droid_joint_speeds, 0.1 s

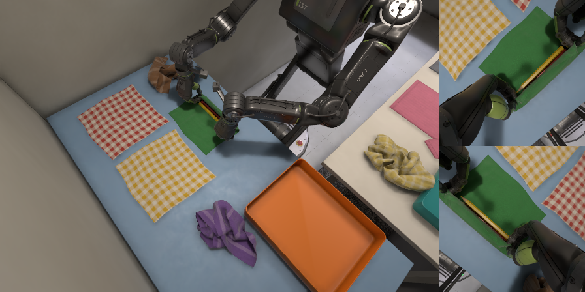R joints 37 13 -23 77 32 -107 14, 473 -161 36, -63 0 -78, 76 18 -62, 0, tips 16 45 121, 23 58 124, 6 55 124, -10 43 56, -22 42 51. L joints 54 12 -58 69 56 -93 37, 472 42 36, -64 0 -77, -75 18 63, 0, tips 16 -45 121, 23 -57 124, 7 -55 124, -10 -43 56, -22 -42 51. Torso joints 440. Base. Camera 869 363 830, -34 -32 -88, -76 65 5

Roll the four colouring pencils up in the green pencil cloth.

[0.00, 0.00, 0.00, 0.00, 0.00, 0.00, 0.00, 1.00, 0.000, 0.000, 0.000, 0.000, 0.000, 0.000, 0.000, 0.000, 0.000, 0.000, 0.000, 0.000, 0.000, 0.000, 0.000, 0.00, 0.00, 0.00, 0.00, 0.00, 0.00, 0.00, 1.00, 0.000, 0.000, 0.000, 0.000, 0.000, 0.000, 0.000, 0.000, 0.000, 0.000, 0.000, 0.000, 0.000, 0.000, 0.000, 0.000, 0.000, 0.000, 0.00]
